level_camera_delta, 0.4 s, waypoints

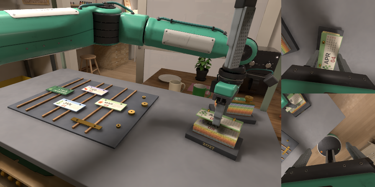R 159 53 178, 0 100 0, 51 0 -86, 110. L 260 288 455, 0 100 0, -62 0 -78, 57. Base. Camera 387, 2 43 90, 100 -4 0

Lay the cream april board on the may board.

R500500500500500500500 L500509500500500500489 B500500500
